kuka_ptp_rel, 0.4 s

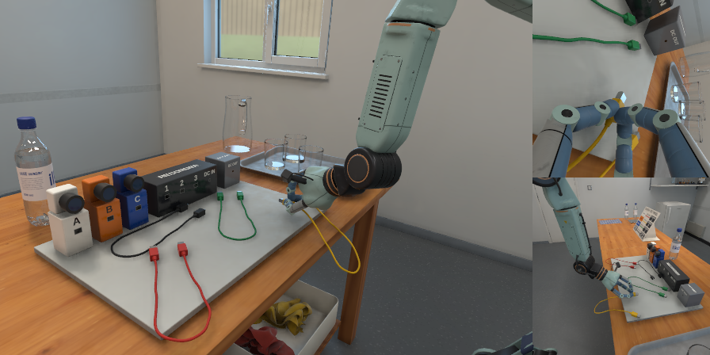R joints -26 56 111 50 -55 46, 556 122 63, 79 -29 -55, 2 -87 49, 2, tips 0 -11 145, -2 1 139, -10 10 145. Torso joints 291. Base. Camera 192 786 389, 51 -79 -34, -83 -56 5

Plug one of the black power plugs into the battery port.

PTP_REL {A1 -5.93, A2 3.47, A3 0.32, A4 -3.84, A5 -5.49, A6 -3.94}
GRIP(0.0)
